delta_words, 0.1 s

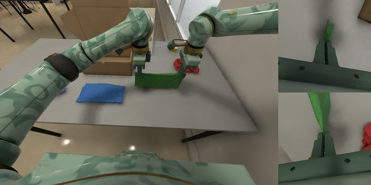R 210 336 343, 0 100 0, 5 0 100, 4. L 3 339 350, 0 100 0, 5 0 100, 4. Base. Head 3 56. Camera 474, 0 83 56, 100 0 0

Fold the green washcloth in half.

R up 8 away 13 tipaway 0 open 1 L right 1 up 8 away 13 tipaway 0 close 1 B500500500
